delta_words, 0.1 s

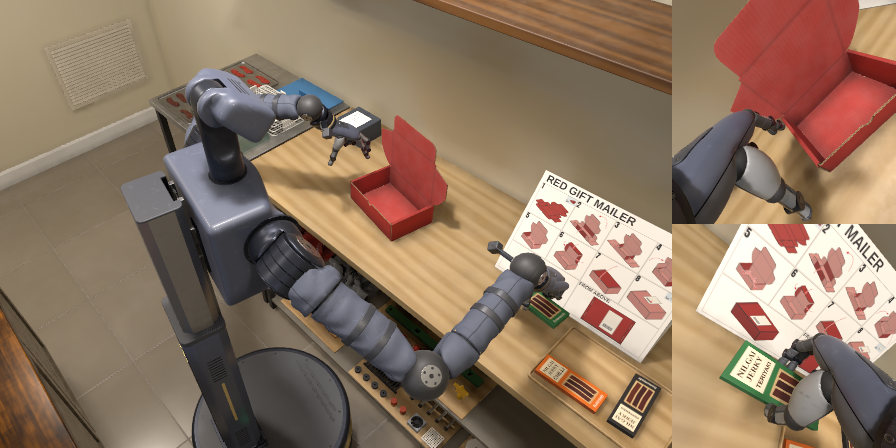R 432 1066 806, 1 100 0, 80 0 60, 53, tips 15 13 124, 24 81 125, 6 81 125, -10 42 56, -22 42 51. L -8 1022 1327, 0 100 0, -95 0 -30, 96, tips 15 12 123, 23 -104 125, 6 -107 125, -10 -40 66, -22 -39 60. Base. Camera 1975, -3 70 71, 100 5 0

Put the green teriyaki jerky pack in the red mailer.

R left 37 up 3 away 37 tipleft 1 close 15t501518497i499491499m500490498r500500501l500500500 L right 0t500500501i500498500m500500501r500500500l500500500 B500500500
